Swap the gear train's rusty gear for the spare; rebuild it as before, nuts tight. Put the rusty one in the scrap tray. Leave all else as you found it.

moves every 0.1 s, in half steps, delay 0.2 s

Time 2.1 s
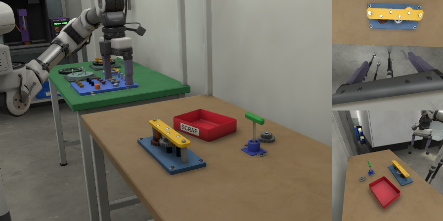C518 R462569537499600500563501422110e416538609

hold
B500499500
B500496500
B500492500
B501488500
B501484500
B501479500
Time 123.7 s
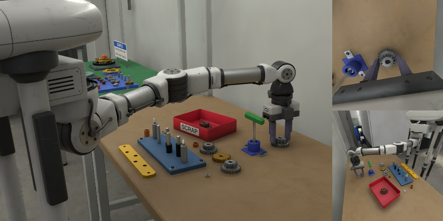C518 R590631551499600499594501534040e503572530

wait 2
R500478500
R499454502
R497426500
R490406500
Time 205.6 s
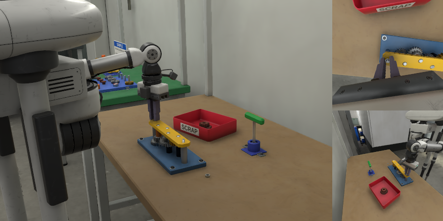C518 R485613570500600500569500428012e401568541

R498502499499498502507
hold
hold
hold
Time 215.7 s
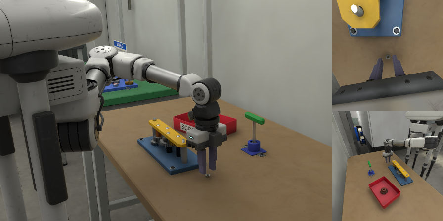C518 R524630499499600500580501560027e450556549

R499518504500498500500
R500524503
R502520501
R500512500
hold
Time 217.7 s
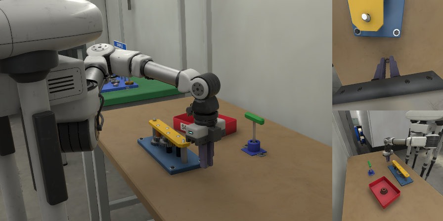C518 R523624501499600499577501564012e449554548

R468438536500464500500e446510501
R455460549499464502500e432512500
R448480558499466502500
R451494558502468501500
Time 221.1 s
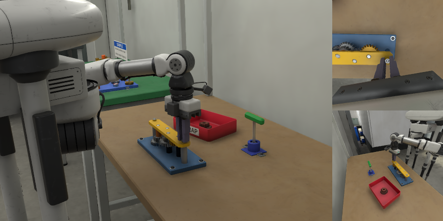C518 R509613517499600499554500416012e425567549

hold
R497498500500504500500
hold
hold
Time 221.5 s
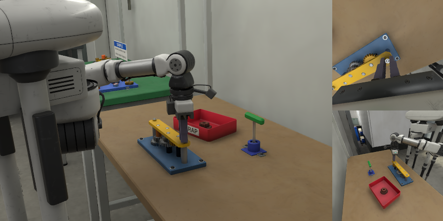C518 R509613517499600499511499401012e426569550

R500500500500500500500
hold
hold
hold
R500500500500500500510
R500500500500500500507
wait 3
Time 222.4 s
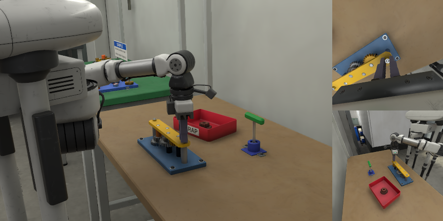C518 R509613517499600499510499401012e426569550

hold
R500500500500496500500
R499498502500462500500
R497498500500420500500
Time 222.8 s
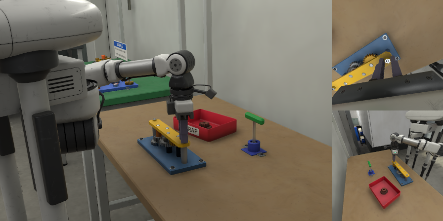C518 R509613517499600499510499401019e426569550

R497498500500396500500
R500500500500392500500
R500500500500390500500
R500500500500390500500
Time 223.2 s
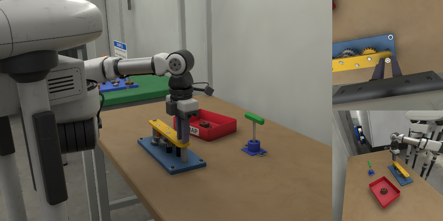C518 R508613517499600499555500417019e425564549

R500500500500390500500
R501500498500390500500
R501500498500390500500
R500500500500390500500e500466487
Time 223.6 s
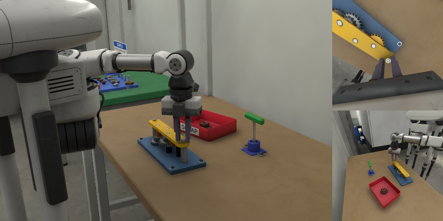C518 R508613517499600499598501482019e423556547

R500500500500390500500e498488496
R500500500500390500500
R500500500500390500500e500502500
R500498500500390500500e499504502
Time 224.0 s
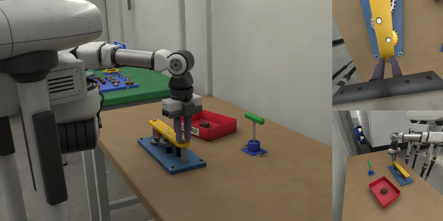C518 R508613517499600500581501559019e423550545

R500500500500390500500e501514506
R500500500500390500500
R500500500500390500500e500502500
R500500500500390500500e500500500
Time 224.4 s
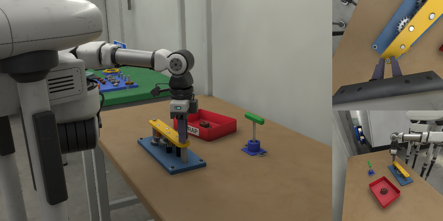C518 R508612517499600499514501599019e423550545

R500500500500390500500e500500500
R500500500500390500500e500500500
R500500500500390500500e500502500
R500500500500390500500e502504501
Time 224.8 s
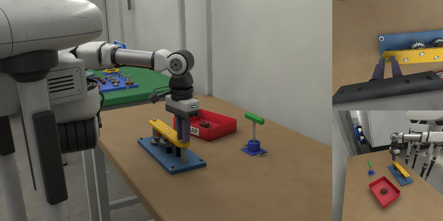C518 R508613517499600499438500579019e423549545

R500500500502390501500e500490497
R500500500500390500500e503502500
R500500500500390500500e500496497
R500500500500392500500
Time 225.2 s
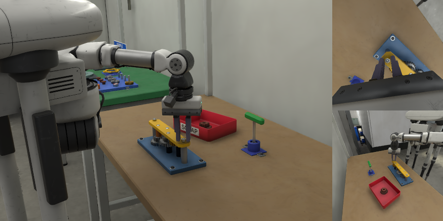C518 R508613517499600499400499510019e423549544

R500500500500426500500
R500500500500468500500
hold
R500500500500500500491
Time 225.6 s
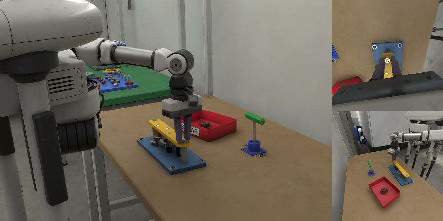C518 R508612517499600500418499443019e422545543

hold
hold
hold
hold
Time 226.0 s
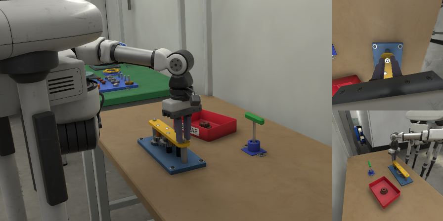C518 R508613517499600500420499440018e422545543

R500500500499502502497
R500500500499504502497
R500500500500536500497
R498500499500578500497
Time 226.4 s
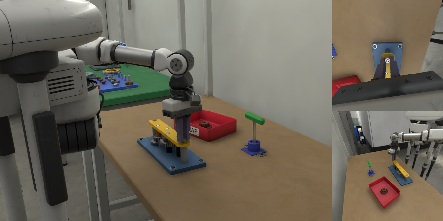C518 R508613517499600499419499441012e423545543

R500500500500604500497e503548520
R500500500500610500497
R500500500500610500497
R500500500500610500497
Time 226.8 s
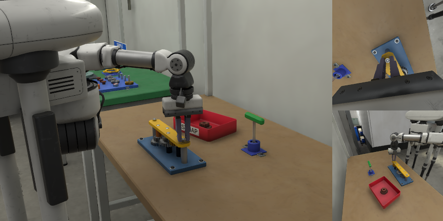C518 R508613517499600499400499494012e423551545

R498500499498610499497
R497500500498610499497
R497500500500610500505e508542509
R497500500500610500500
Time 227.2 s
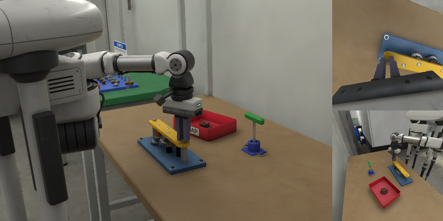C518 R509613517499600499426500568012e424560548

R499500502500610500500e503514502
R499500502500610500500e501496498
R499500502500610500500
R499500502500610500500e501496498
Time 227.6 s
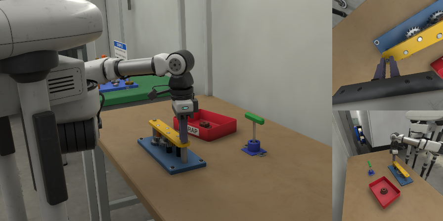C518 R509613517500600499498501600012e425566549

R499500502500610500500e498494499
R499500502500608500500
R499500502500610500500e500490497
R499500502500610500500
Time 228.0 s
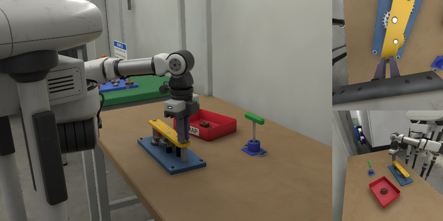C518 R509613517500600499571501571012e425566549

R499500502500610500500e504508501
R499500502500610500500e501494498
R499500502500610500500
R499500502501610498500e504512501
